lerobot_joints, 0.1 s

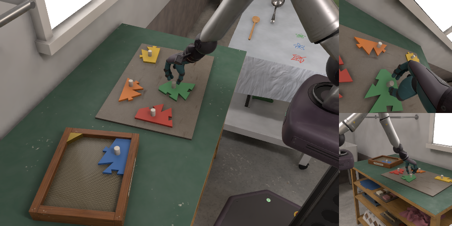R joints 5 51 0 103 19 -12 -13, 597 -44 881, 0 1 -100, 98 -20 0, 27, tips 15 26 124, 23 68 125, 7 68 125, -10 40 66, -21 39 60. Torso joints 772. Base. Camera 133 796 1610, 36 -63 -69, -84 -53 5
{"j1.pos": 5.2, "j2.pos": 51.5, "j3.pos": 0.3, "j4.pos": 103.2, "j5.pos": 19.1, "j6.pos": -12.0, "j7.pos": -13.2, "grip.pos": 28, "thumb_x.pos": 15.3, "thumb_y.pos": 26.0, "thumb_z.pos": 124.2, "index_x.pos": 23.3, "index_y.pos": 67.7, "index_z.pos": 125.4, "middle_x.pos": 6.6, "middle_y.pos": 68.2, "middle_z.pos": 125.1, "ring_x.pos": -10.0, "ring_y.pos": 40.4, "ring_z.pos": 66.2, "little_x.pos": -21.5, "little_y.pos": 39.1, "little_z.pos": 59.8, "t1.pos": 772.0, "forward.pos": 0.0, "left.pos": 0.0, "turn_left.pos": 0.0}

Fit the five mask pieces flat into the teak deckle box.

{"j1.pos": 4.9, "j2.pos": 52.8, "j3.pos": 0.0, "j4.pos": 102.8, "j5.pos": 19.1, "j6.pos": -13.1, "j7.pos": -13.2, "grip.pos": 28, "thumb_x.pos": 15.4, "thumb_y.pos": 25.8, "thumb_z.pos": 124.2, "index_x.pos": 23.3, "index_y.pos": 67.7, "index_z.pos": 125.4, "middle_x.pos": 6.6, "middle_y.pos": 68.3, "middle_z.pos": 125.1, "ring_x.pos": -10.1, "ring_y.pos": 40.2, "ring_z.pos": 65.9, "little_x.pos": -20.8, "little_y.pos": 39.0, "little_z.pos": 59.2, "t1.pos": 772.0, "forward.pos": 0.0, "left.pos": -0.1, "turn_left.pos": 0.0}
